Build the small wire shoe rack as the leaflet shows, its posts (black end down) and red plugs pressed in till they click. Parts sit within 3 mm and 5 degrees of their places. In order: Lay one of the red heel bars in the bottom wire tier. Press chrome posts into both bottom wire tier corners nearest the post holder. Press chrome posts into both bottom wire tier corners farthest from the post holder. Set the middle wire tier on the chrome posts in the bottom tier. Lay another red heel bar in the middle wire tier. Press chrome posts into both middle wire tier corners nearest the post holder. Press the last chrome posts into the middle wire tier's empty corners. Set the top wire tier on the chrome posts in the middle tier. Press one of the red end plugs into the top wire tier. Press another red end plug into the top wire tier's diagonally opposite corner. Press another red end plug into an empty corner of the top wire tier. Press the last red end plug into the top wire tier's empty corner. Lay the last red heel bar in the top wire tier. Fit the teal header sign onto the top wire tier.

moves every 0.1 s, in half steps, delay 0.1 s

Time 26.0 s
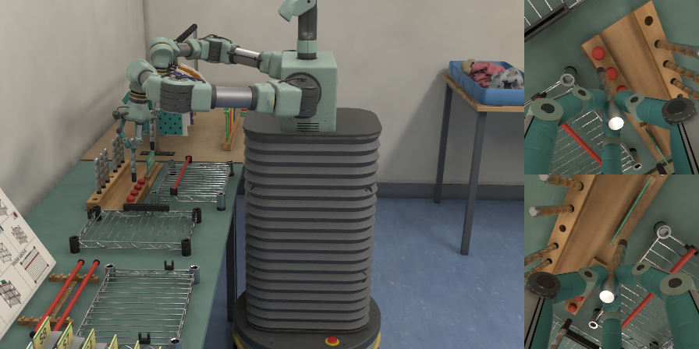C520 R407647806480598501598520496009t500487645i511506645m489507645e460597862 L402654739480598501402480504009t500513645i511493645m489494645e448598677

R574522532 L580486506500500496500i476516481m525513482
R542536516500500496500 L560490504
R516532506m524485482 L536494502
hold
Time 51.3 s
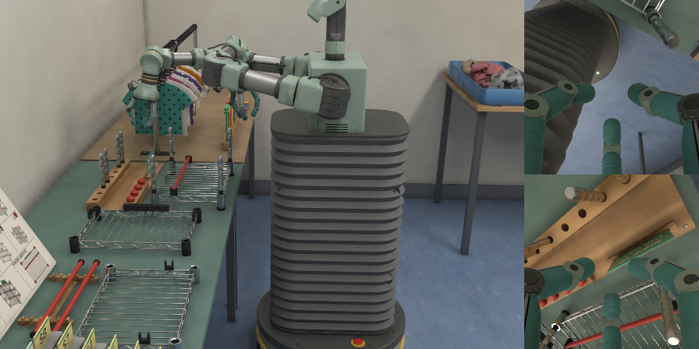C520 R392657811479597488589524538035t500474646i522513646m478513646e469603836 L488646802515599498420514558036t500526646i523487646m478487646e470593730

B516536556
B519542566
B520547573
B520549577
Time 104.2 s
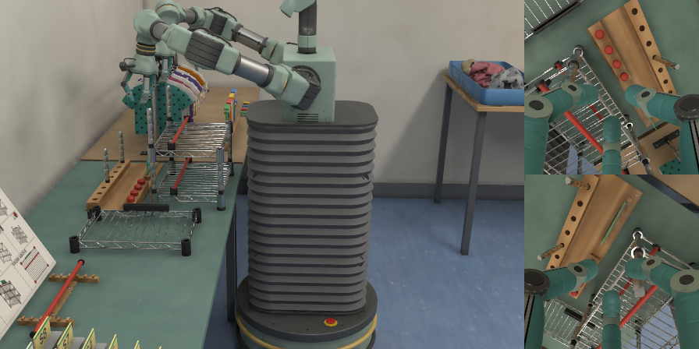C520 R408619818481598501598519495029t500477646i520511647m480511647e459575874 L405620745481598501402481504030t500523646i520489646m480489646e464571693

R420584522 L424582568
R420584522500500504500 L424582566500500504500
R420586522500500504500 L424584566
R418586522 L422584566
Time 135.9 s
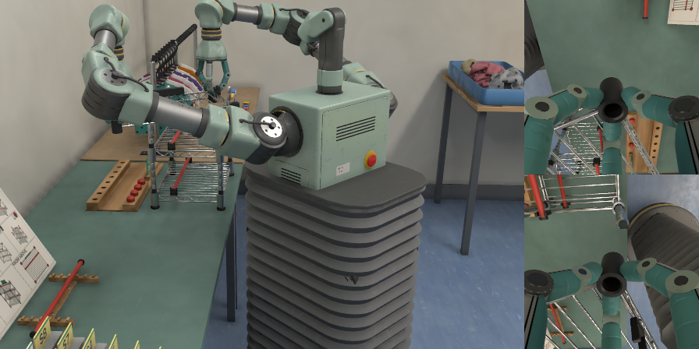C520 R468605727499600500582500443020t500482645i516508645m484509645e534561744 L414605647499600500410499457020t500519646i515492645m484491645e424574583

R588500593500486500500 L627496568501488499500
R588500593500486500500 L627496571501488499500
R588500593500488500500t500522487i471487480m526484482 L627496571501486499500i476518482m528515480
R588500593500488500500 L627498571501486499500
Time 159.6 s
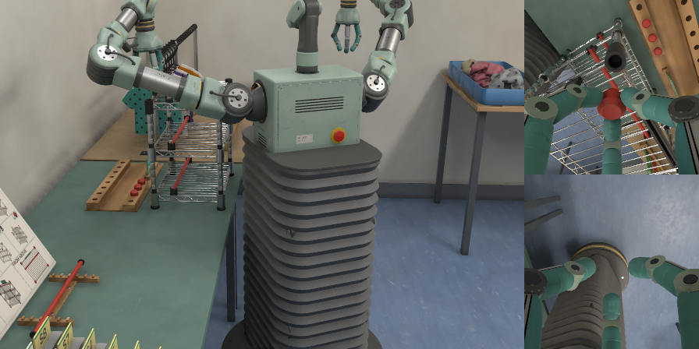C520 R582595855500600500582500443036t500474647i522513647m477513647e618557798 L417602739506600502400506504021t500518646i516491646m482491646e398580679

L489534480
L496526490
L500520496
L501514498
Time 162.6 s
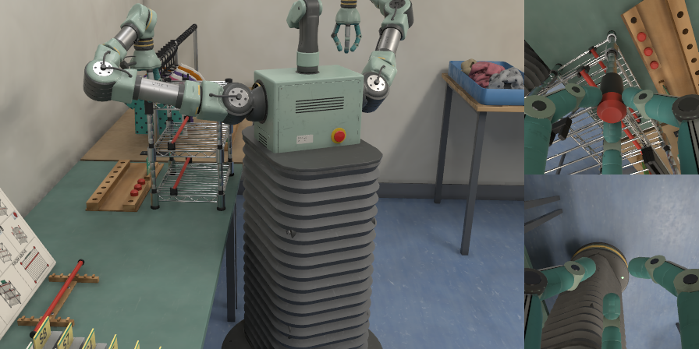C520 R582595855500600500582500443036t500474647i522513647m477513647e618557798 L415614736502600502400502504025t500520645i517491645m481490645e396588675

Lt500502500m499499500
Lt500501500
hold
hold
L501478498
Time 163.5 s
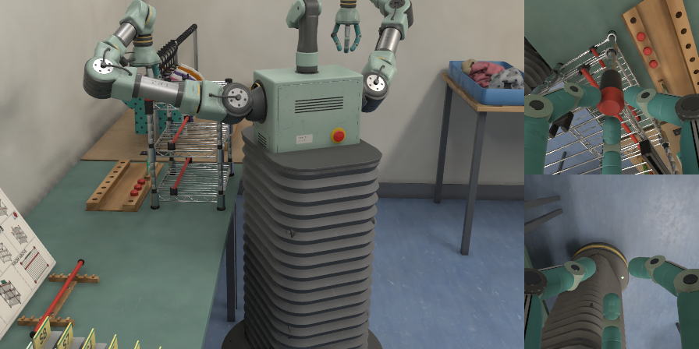C520 R582595855500600500582500443036t500474647i522513647m477513647e618557798 L415609736502600502400502504027t500522645i518490645m480489645e397585676

L444456535499500497500t500503501i504497501m498499501
L418504553t500504501m498498501
L409542558t500503501i503498501
L421580550501500498500m499499501
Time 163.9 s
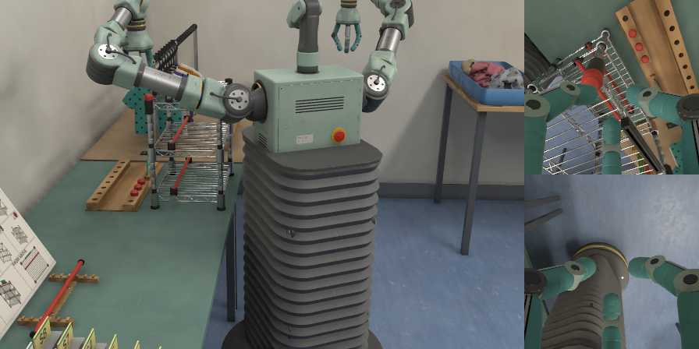C520 R582595855500600500582500443036t500474647i522513647m477513647e618557798 L406601742503600502400503505033t500525646i521488645m478488646e398577681

L442606535
L467624517503500497500
L487630505
L498634499502500496500
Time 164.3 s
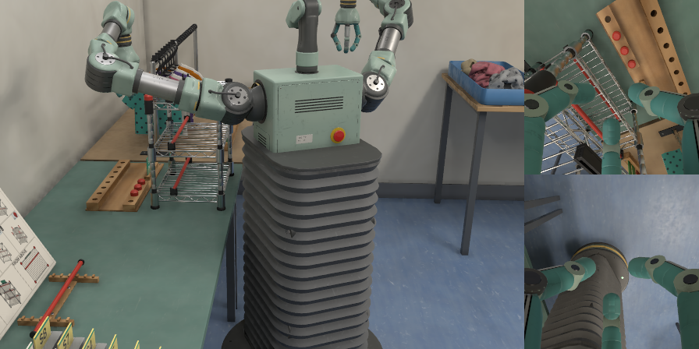C520 R582595855500600500582500443036t500474647i522513647m477513647e618557798 L396619748505600502400505505036t500526647i522487646m477487647e395588681

L501634498
L502636496
L502636496501500498500
L502634496
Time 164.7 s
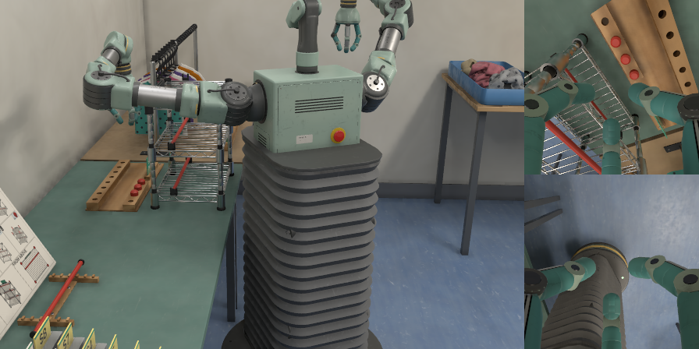C520 R582595855500600500582500443036t500474647i522513647m477513647e618557798 L396641748506600502400506505036t500526647i523487646m477487647e394598678

L502634496502500496500
L501634498
L502634496e501522503
L501632498501500498500e497516512
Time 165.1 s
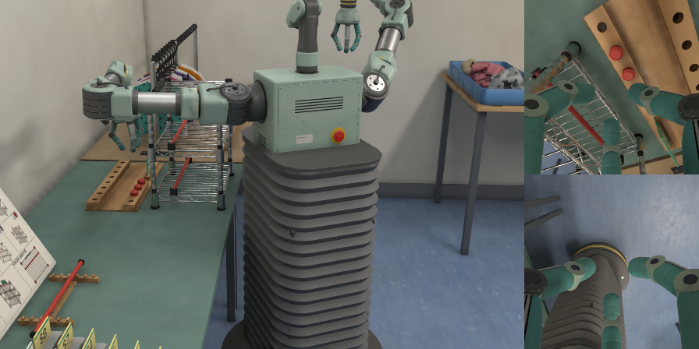C520 R582595855500600500582500443036t500474647i522513647m477513647e618557798 L396664748508600502400508505036t500526647i523487646m477487647e394604676

L501622498
L503600499
L502576496503498499500
L503544497
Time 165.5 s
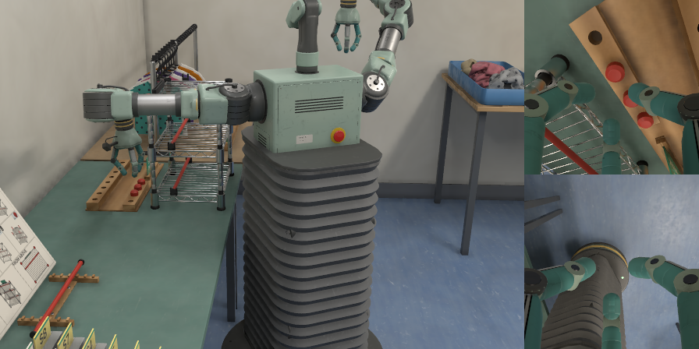C520 R582595855500600500582500443036t500474647i522513647m477513647e618557798 L396683748509600502401509505036t500526647i523487646m477487647e393607679

hold
hold
hold
hold
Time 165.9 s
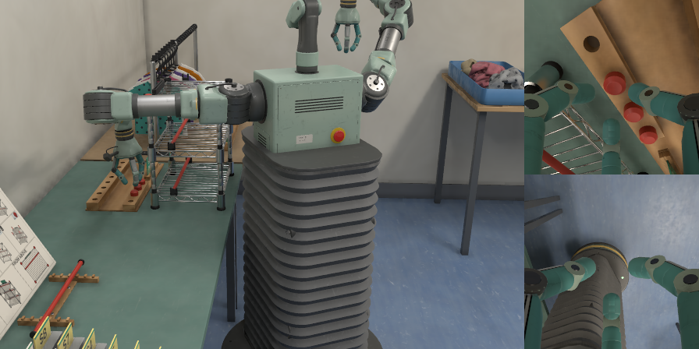C520 R582595855500600500582500443036t500474647i522513647m477513647e618557798 L396688748510599503401510504036t500526647i523487646m477487647e393607679

hold
L502512501
L503526503500502500500
L503538503
L502540501
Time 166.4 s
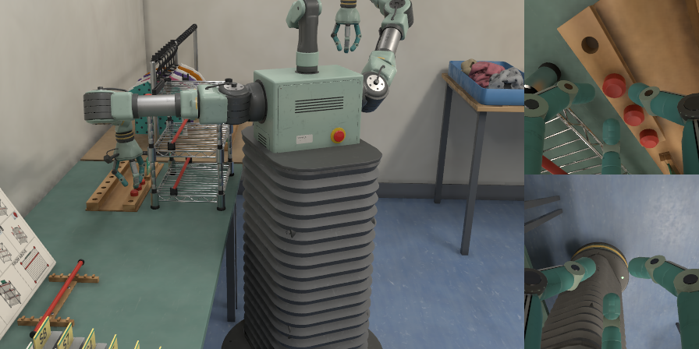C520 R582595855500600500582500443036t500474647i522513647m477513647e618557798 L396691748510599503401510505036t500526647i523487646m477487647e393608681

L501538498
L502534496
L501522498
hold
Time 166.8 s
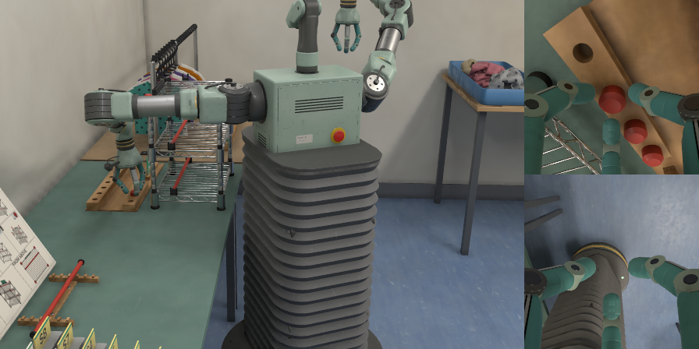C520 R582595855500600500582500443036t500474647i522513647m477513647e618557798 L396697748510599503401510505036t500526647i523487646m477487647e393609682

hold
L503498499t500496500i497501501m504503500
Lt500495500i492505501m505503500
L503498499t500495500i496502500m505503500
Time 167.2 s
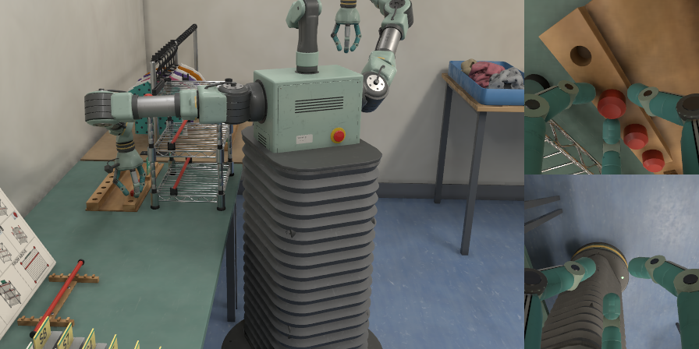C520 R582595855500600500582500443036t500474647i522513647m477513647e618557798 L397698748510599503401510505030t500523647i521488647m480489647e393609683

Lt500495500i495503500m505503500
Lt500495500i496502500m504502500
Lt500497499i495503498m505503498
Lt500492496i487507493m512508493
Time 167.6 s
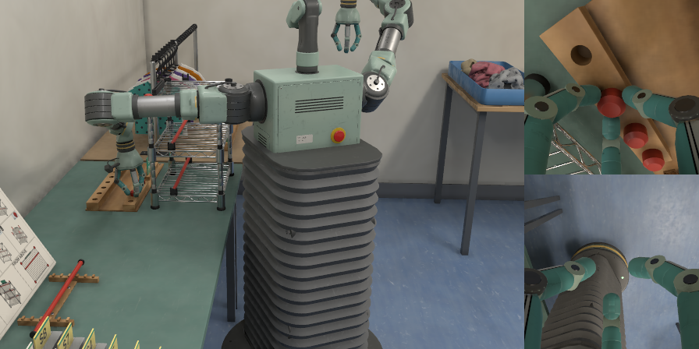C520 R582595855500600500582500443036t500474647i522513647m477513647e618557798 L396698748510599503401509505024t500520647i517490647m483490648e393609683

Lt500486493i480511488m520512488
Lt500485492i480511488m520512487
Lm520511488
hold
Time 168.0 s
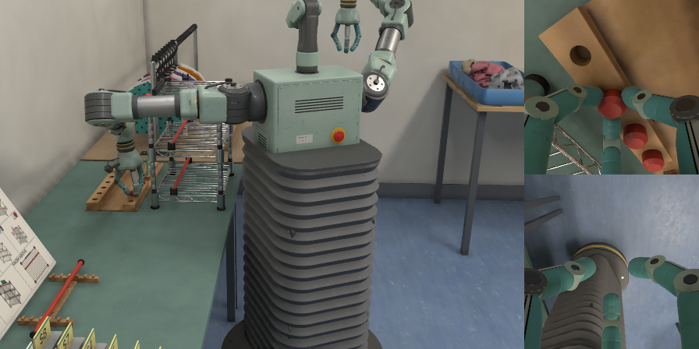C520 R582595855500600500582500443036t500474647i522513647m477513647e618557798 L396698748510599503401509505021t500519646i516491646m484491646e393609683

hold
L503490499
L503478499
L503466499t500488494i484508491m516509490
L503452499t500490496i487506493m513508493
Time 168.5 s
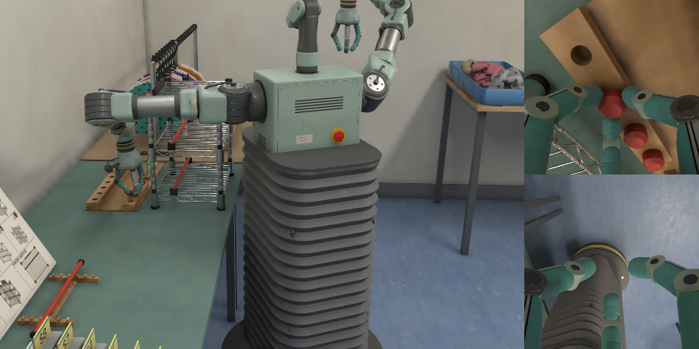C520 R582595855500600500582500443036t500474647i522513647m477513647e618557798 L396697748510599503401510505021t500519646i516492646m484491646e393609682

L501428498
L500400500
L500374500
L502360501t500489495i486507493m515508492
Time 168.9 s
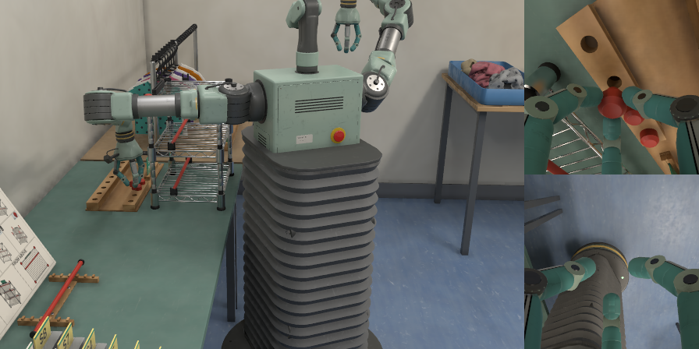C520 R582595855500600500582500443036t500474647i522513647m477513647e618557798 L396685748510599503401509505021t500520646i516491646m484491646e393607678

L503354499t500487494i484508491m517509491
L503350499t500486493i482509490m518510489e502466501
L503350499t500485493i481510490m519511489e502460512
L503350499i481510489
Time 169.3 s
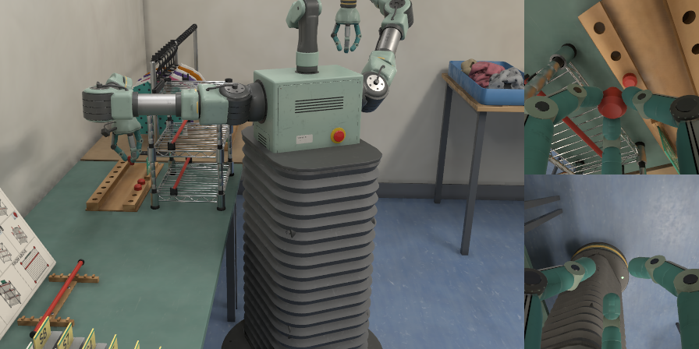C520 R582595855500600500582500443036t500474647i522513647m477513647e618557798 L396665748509599503401509505021t500519646i516491646m484491646e394604676

L503350499
L503350499
L503350499
L503350499498498499500
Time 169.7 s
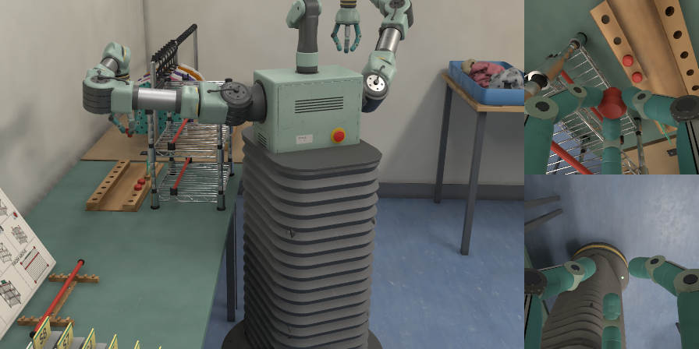C520 R582595855500600500582500443036t500474647i522513647m477513647e618557798 L396640749509600503401509505021t500519646i516492646m484491646e394597678

L503350499
L507350503
L524360516
L546374536
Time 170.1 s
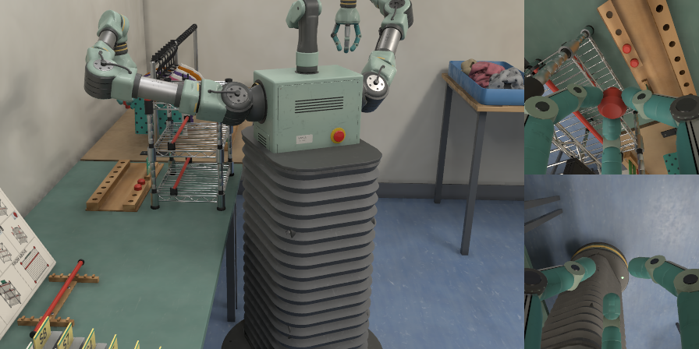C520 R582595855500600500582500443036t500474647i522513647m477513647e618557798 L396617749510599503401510504021t500519646i516492646m484491646e396586683

L573410560499500502500t500490496i487506494m513508493e527420572
L594444578e523444585
L606474589
L611490593
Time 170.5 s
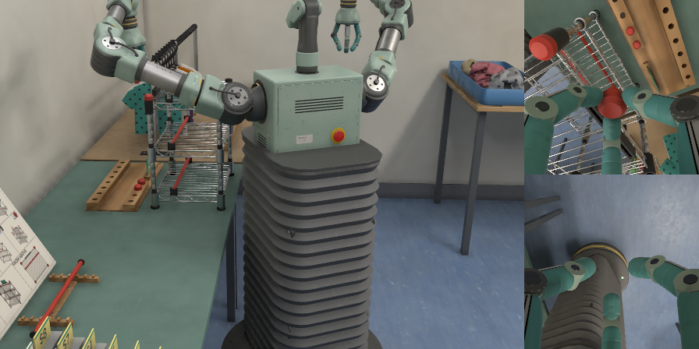C520 R582595855500600500582500443036t500474647i522513647m477513647e618557798 L405600757509600503400509504021t500520646i516491646m484491646e400573693

L613496594t500488495i485508492m515509492
L613498594t500486493i483509490m517510490
L615498595i482509490m518511489
L614498595t500485493i481510490m519511489
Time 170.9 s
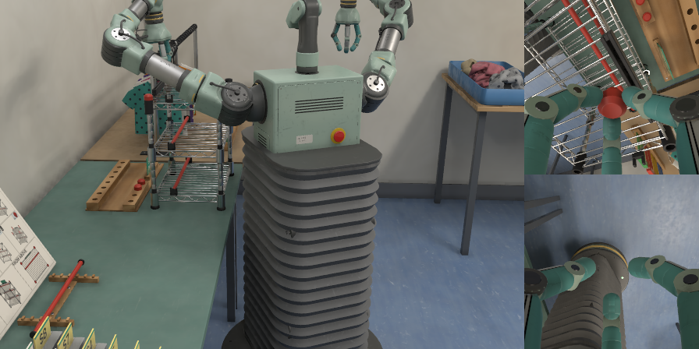C520 R582595855500600500582500443036t500474647i522513647m477513647e618557798 L425599775509600502400509504021t500519646i516491646m484491646e404569714

L614498595t500488495i484508492m516510491
L613498594t500490496i487506494m513508493
L611498593
L611498593
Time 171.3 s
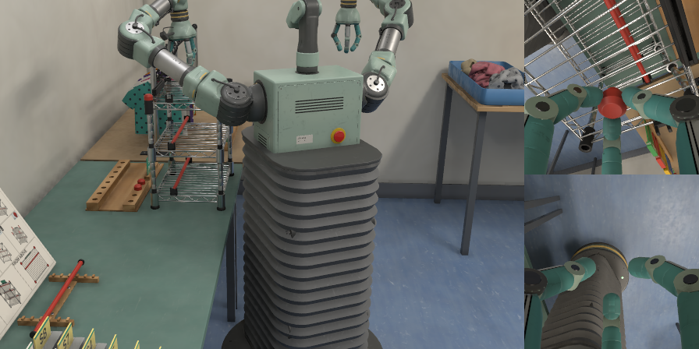C520 R582595855500600500582500443036t500474647i522513647m477513647e618557798 L444599791509600502400509504021t500520646i516491646m484491646e413567733

L611498593
L611498593502500501500
L610498591
L603498586
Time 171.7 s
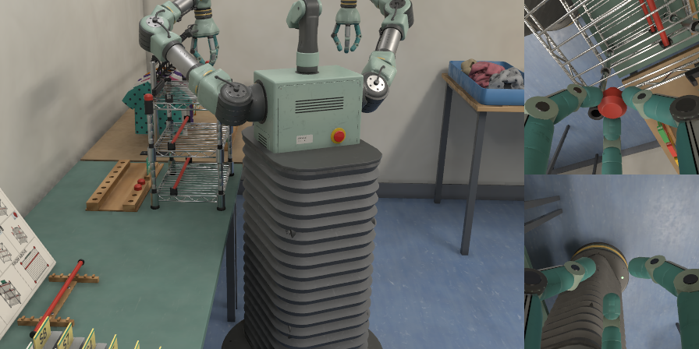C520 R582595855500600500582500443036t500474647i522513647m477513647e618557798 L462599806509600502400509504021t500520646i516491646m484491646e428565749

L586498570
L565498553
L538498529
hold
